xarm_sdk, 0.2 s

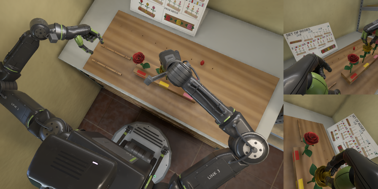R 485 7 224, 1 0 -100, 71 71 1, 7, tips 15 33 124, 24 57 126, 6 54 125, -10 43 56, -22 42 51. L 418 316 268, -11 -52 -85, -95 30 -7, 31, tips 15 -15 125, 15 -79 126, 6 -44 74, -10 -40 66, -22 -39 59. Base. Camera 231 -142 1017, 12 22 -97, 49 -86 -14
right.set_servo_cartesian([485.1, 6.5, 223.6, 179.6, 0.2, 135.1])
right.set_gripper_position(61)
right.move_thumb(14.6, 33.3, 124.0)
right.move_index(23.6, 56.8, 125.6)
right.move_middle(5.7, 53.7, 125.4)
right.move_ring(-9.8, 42.5, 56.0)
right.move_little(-22.2, 42.2, 50.7)
left.set_servo_cartesian([418.1, 315.7, 268.5, -175.6, -31.9, -109.8])
left.set_gripper_position(275)
left.move_thumb(14.7, -15.1, 124.7)
left.move_index(14.8, -78.5, 125.7)
left.move_middle(6.4, -43.7, 74.3)
left.move_ring(-9.8, -39.8, 65.8)
left.move_little(-21.7, -39.4, 59.2)
base.move(0.0, 0.0, 0.0)

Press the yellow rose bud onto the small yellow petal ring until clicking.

right.set_servo_cartesian([484.5, 6.1, 216.7, 179.7, 0.2, 135.1])
right.set_gripper_position(0)
right.move_thumb(16.5, 42.9, 121.0)
right.move_index(22.1, 49.2, 122.8)
right.move_middle(5.7, 50.7, 124.2)
right.move_ring(-9.9, 42.7, 55.8)
right.move_little(-21.9, 42.2, 50.6)
left.set_servo_cartesian([418.0, 315.8, 268.5, -175.6, -31.9, -109.8])
left.move_thumb(14.7, -15.2, 124.7)
left.move_index(14.8, -78.6, 125.7)
left.move_middle(6.5, -43.7, 74.4)
left.move_ring(-9.8, -39.7, 65.8)
left.move_little(-21.6, -39.4, 59.2)
base.move(-0.1, 0.2, 0.0)
